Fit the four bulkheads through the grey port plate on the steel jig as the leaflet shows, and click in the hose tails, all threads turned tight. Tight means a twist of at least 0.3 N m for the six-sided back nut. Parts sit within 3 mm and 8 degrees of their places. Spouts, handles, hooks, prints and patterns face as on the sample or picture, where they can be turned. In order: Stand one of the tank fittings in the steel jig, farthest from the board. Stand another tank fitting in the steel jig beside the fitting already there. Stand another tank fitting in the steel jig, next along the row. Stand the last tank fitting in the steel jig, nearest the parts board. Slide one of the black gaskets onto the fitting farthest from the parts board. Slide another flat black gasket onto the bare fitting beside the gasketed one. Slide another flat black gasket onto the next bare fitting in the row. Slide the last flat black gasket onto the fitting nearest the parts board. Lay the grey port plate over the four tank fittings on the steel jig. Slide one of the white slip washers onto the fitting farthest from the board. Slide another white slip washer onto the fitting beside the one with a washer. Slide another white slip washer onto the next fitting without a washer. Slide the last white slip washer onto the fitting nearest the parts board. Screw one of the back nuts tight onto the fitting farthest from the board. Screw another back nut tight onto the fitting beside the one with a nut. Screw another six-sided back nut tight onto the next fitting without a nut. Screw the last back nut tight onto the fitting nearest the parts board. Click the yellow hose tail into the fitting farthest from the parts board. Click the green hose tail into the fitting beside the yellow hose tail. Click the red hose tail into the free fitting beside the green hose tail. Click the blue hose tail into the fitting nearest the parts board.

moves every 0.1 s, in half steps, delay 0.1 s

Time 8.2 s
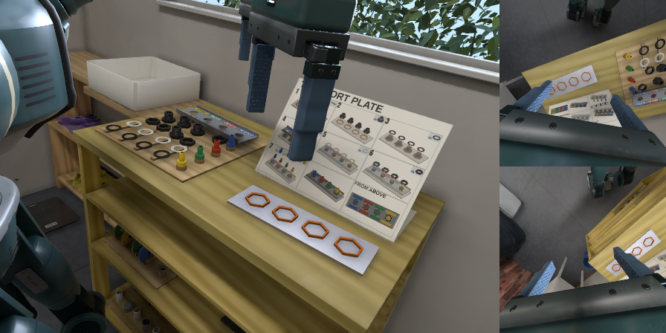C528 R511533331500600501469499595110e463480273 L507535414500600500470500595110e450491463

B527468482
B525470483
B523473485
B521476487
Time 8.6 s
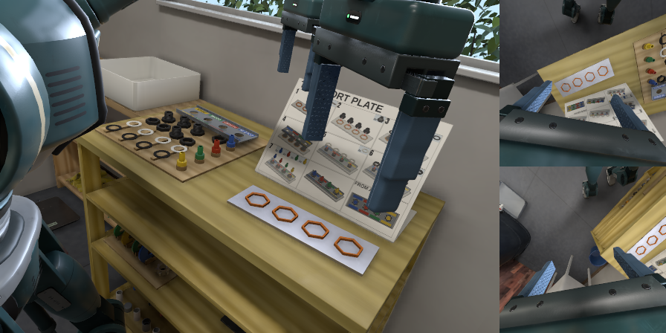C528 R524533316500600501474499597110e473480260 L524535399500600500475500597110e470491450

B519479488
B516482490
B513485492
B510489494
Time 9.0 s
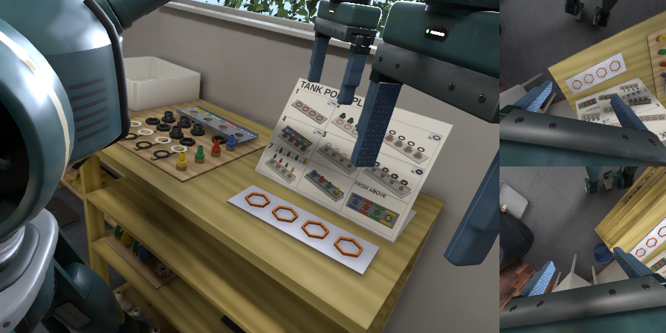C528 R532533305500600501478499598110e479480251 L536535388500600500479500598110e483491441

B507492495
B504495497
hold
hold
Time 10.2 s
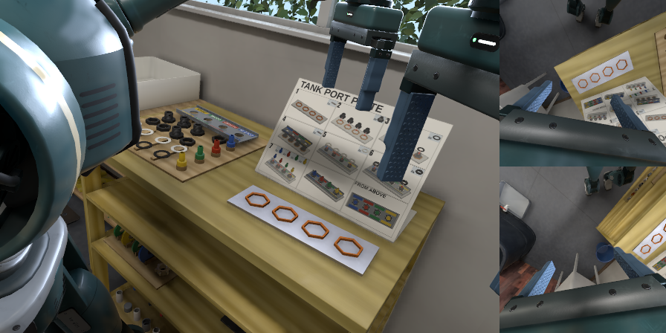C528 R535533300500600501479499598110e482480247 L540535383500600498478502598110e488491438

L486500478475486507500e492508523
L484496472467480510500e489508531
L482492468460474513500e488514538
L478484464455468517500e486520543
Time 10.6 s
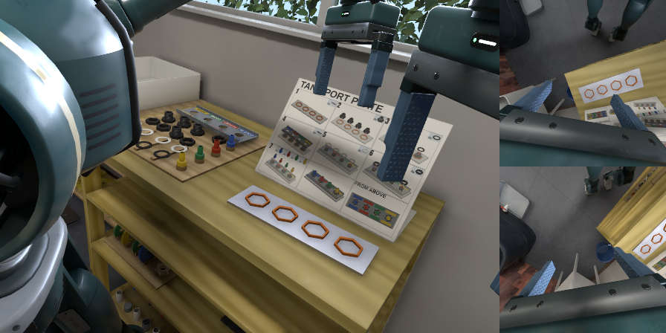C528 R535533300500600501479499598110e482480247 L537534377496597478466520592110e487493442

L475474463449464522500e481520547
L475460463445460528500
L477446466439454535500
L479432472436450543500e469534559
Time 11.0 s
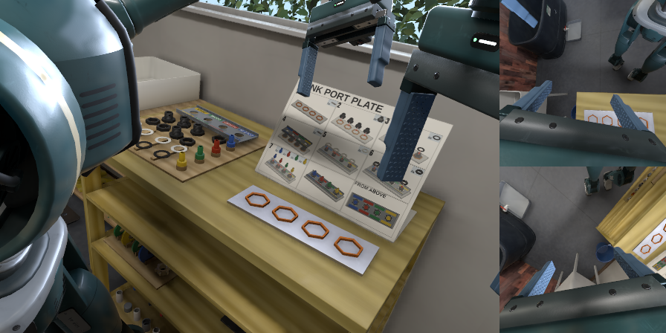C528 R535533300500600501479499598110e482480247 L531528370491581442438541567110e484497452

L484416483431448551500e462532560
L490402498428446561500e456534560
L498394516426446571500e451542562
L507390536423448579500e445544560
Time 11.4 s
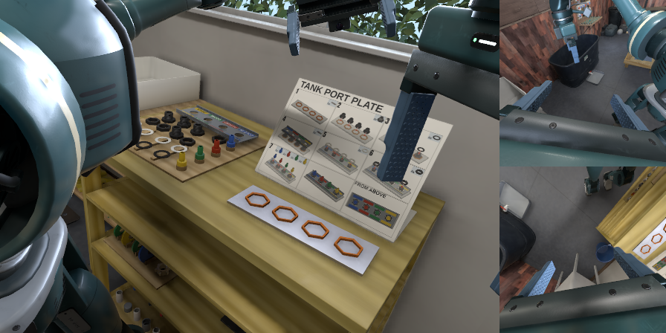C528 R535533300500600501479499598110e482480247 L529510367497539408406529515110e476504465

L516394558421450586500e437542557
L525400583418454594500
L530414605414458600500
L533438623411462603500
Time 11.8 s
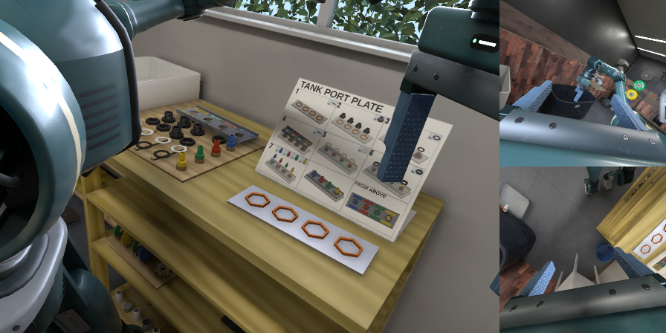C528 R535533300500600501479499598110e482480247 L533488381524489404409463481110e463513477

L534466636408466605500
L530496642404470606500
L521526641402474607500
L510558639401474605500
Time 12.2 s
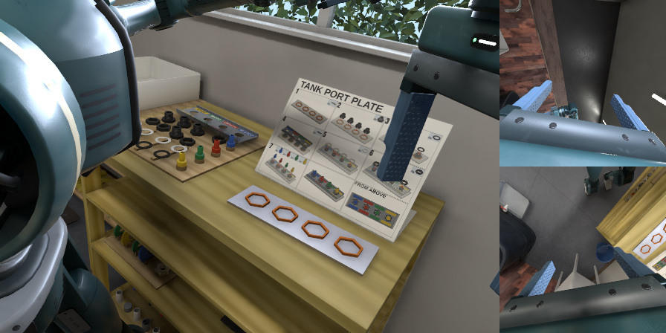C528 R535533300500600501479499598110e482480247 L539483409565467431467407513110e445522485

L499588640401470603500
L493618647406462601500
L488638660416452593500
L480652676430442584500
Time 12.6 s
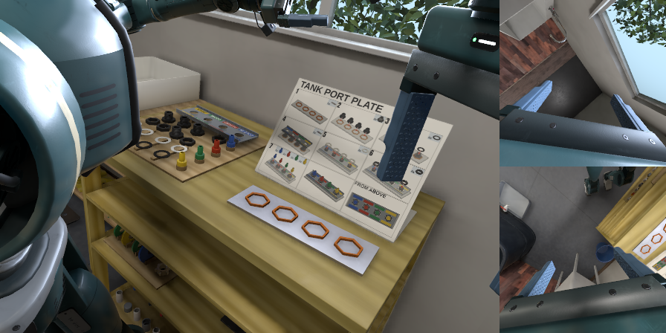C528 R535533300500600501479499598110e482480247 L539503439595494468520434572110e423528487

L461656689442434577500
L436652686451432573500
L408646672456434569500
L383636650458436566500
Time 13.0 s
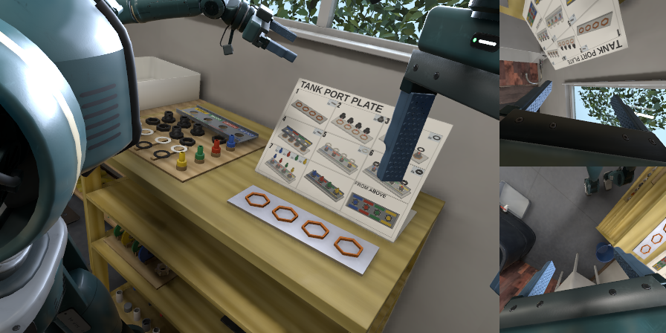C528 R535533300500600501479499598110e482480247 L529535477590542506503479598110e408529485

L366622625461438562500
L358606600463442557500
L354590575464446552500
L354572556467450549500e462498483
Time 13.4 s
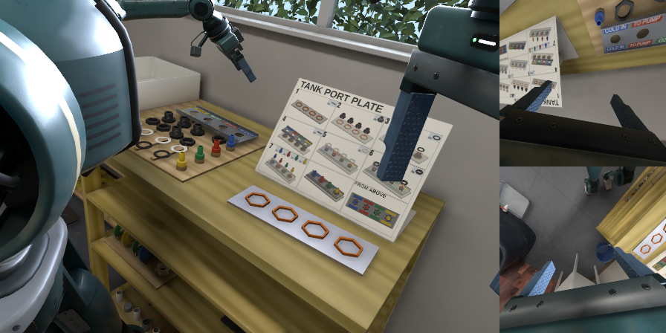C528 R535533300500600501479499598110e482480247 L501560502557579521465501594110e397528481

L362556537469454544500e467498484
L371542525473458538500
L383532515476464534500
L397520507478470531500
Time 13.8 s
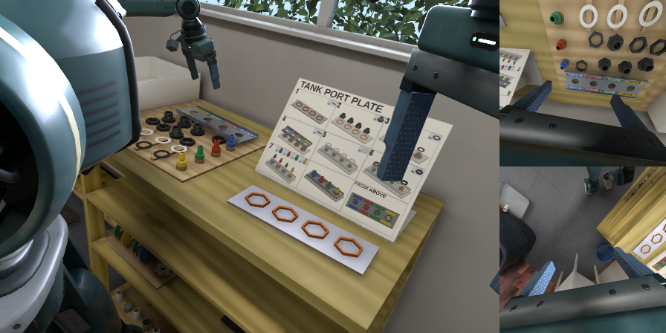C528 R535533300500600501479500598110e482480247 L472571509524596514436505576110e389526477

L413514500481474526500
L429508496483478520500
L442504497487482516500
L457502497490486513500
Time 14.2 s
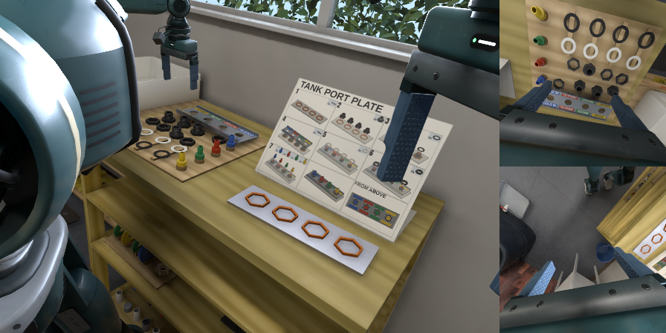C528 R535533300500600501479499598110e482480247 L455574509505600503422502563110e384524474

L473500498495492509500
L488500498498496505500e500506500
hold
hold
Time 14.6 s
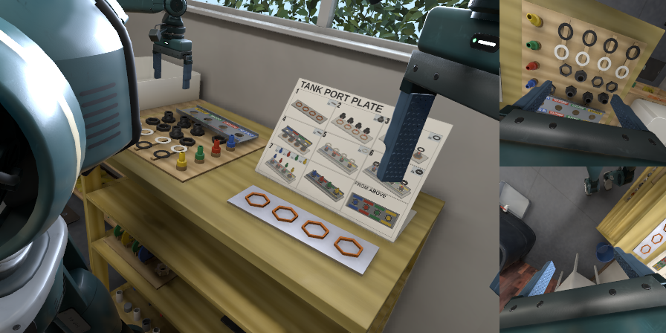C528 R535533300500600501479499598110e482480247 L450574508500600500419500558110e383523473

hold
hold
L511518511
L524540520500502500500
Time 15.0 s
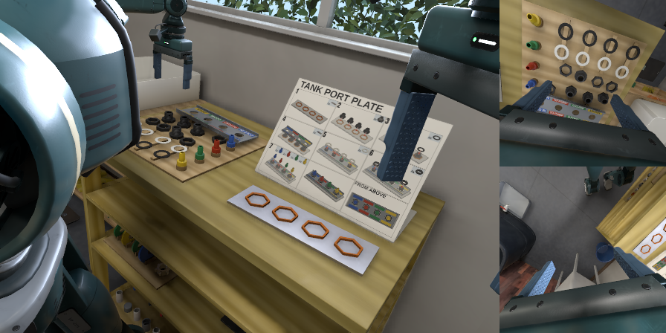C528 R535533300500600501479499598110e482480247 L450574509500600500419500558110e383523473

L537560530
L544572538500502500460
L549578542499502498460
L549580542499500498460
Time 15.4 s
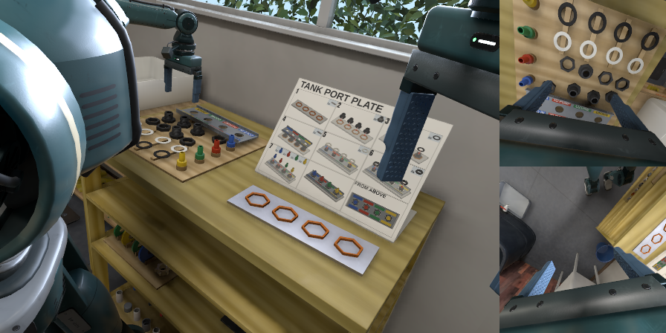C528 R535533300500600501479499598110e482480247 L458587515500600500420500559105e391525478

L549580542502500499460
L547576539502502499460
L538562532502502499462
L527544523
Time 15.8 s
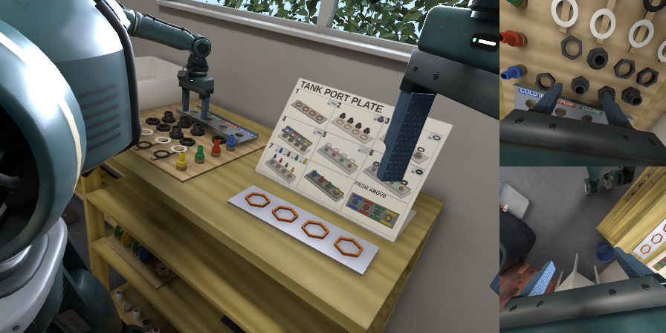C528 R535533300500600501479499598110e482480247 L468603524500600499420501560069e405528484

L514522513
L504508505500500500500
hold
hold
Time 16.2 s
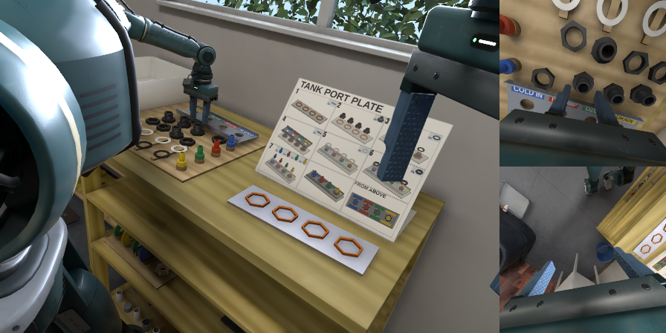C528 R535533300500600501479499598110e482480247 L471608526500600500420500560044e411530486

L500518500
L499536498
L499542498
L498532501
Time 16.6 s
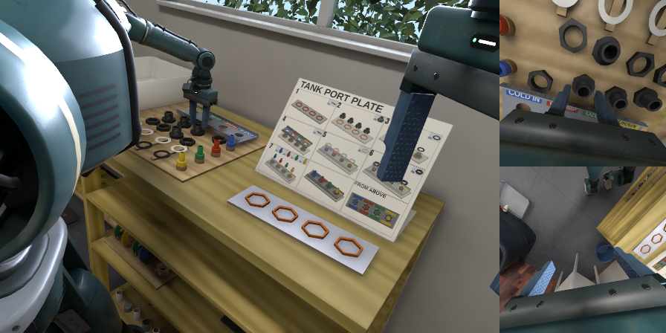C528 R535533300500600501479499598110e482480247 L471613526500600500420500560044e412531486

L500516500
L500506500
hold
L500500500500500500478
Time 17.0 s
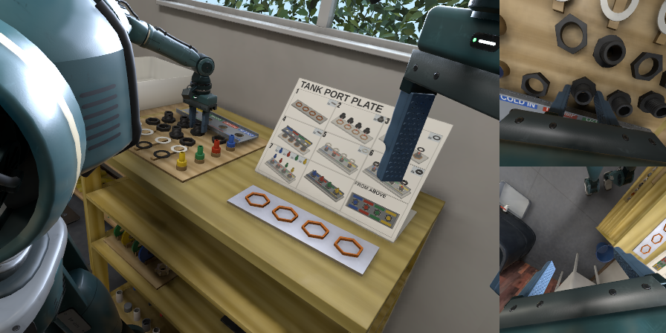C528 R535533300500600501479499598110e482480247 L471616526500600500420500560044e413531486

hold
hold
hold
hold
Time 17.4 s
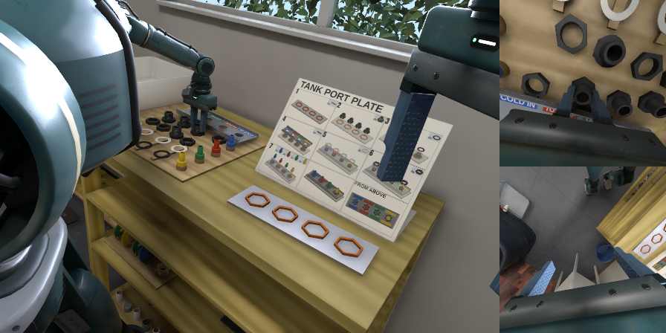C528 R535533300500600501479500598110e482480247 L471616526500600500420500560030e413531486

L500500500500500500492
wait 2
L500482500
L502460499
L506430493
L514416481
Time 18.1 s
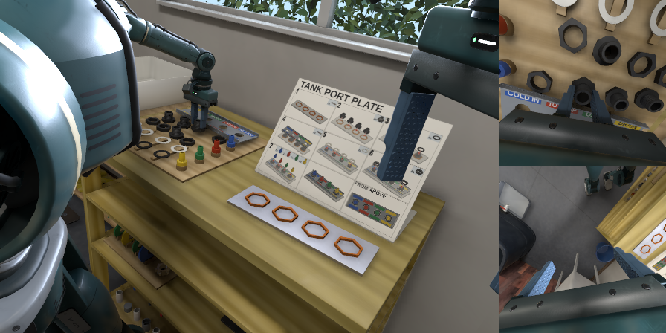C528 R535533300500600501479500598110e482480247 L471610526500600500420500560030e412531486

L534438453500502500500
L556472428
L567496413
L570500409500502500500
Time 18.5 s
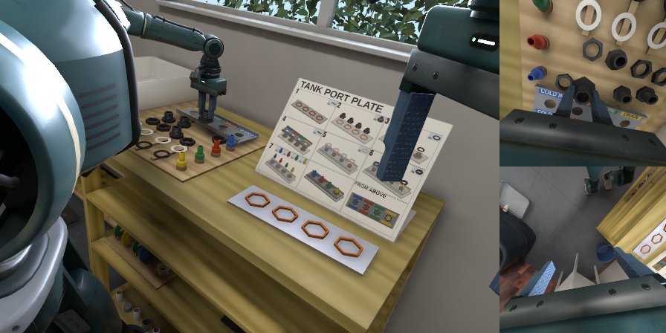C528 R535533300500600501479500598110e482480247 L479599515500600500421500561030e410529485

L568502410
L570500409497502499500
L570502409497502499500
L570502409e560510507
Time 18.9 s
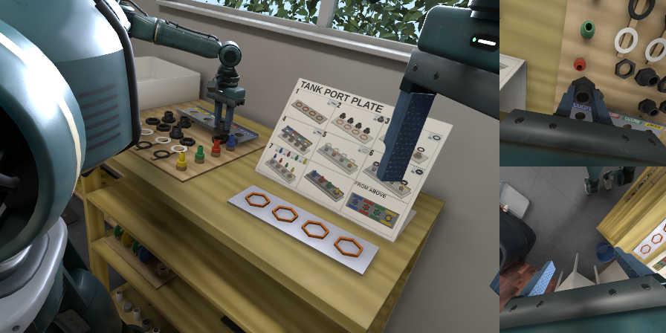C528 R535533300500600500479500598110e482480247 L493599496500600500421500562030e418532487

L568502410500502500500e566508502
L569498412e574508499
L568500410
L568500410499502498500
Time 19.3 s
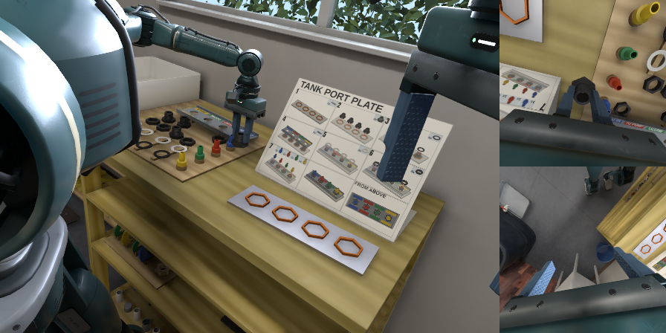C528 R535533300500600500479500598110e482480247 L507600477500600500422500563030e431534487

L568500410
L568500410498502501500
L568502410498502501500
L568502410e588508467
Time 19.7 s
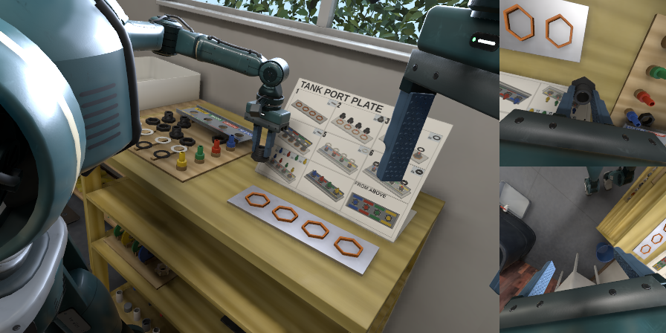C528 R535533300500600500479500598110e482480247 L521599458500600500423500564030e449537484

L568500410499502498500e589506460
L568498410e585504455
L568500410
L569500412500502500500
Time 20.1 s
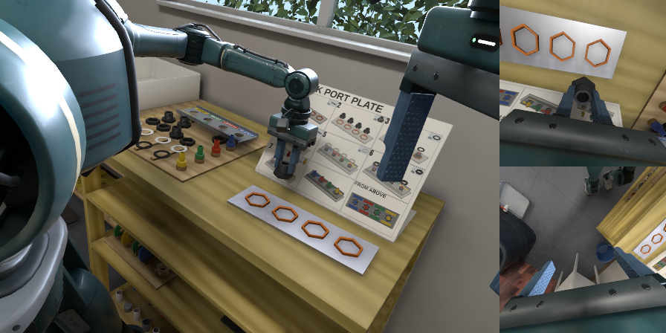C528 R535533300500600500479500598110e482480247 L536600439500600500424500565030e467539476

L566500411
L566500411499502498500
L568500410499502498500
L568502410e567498413
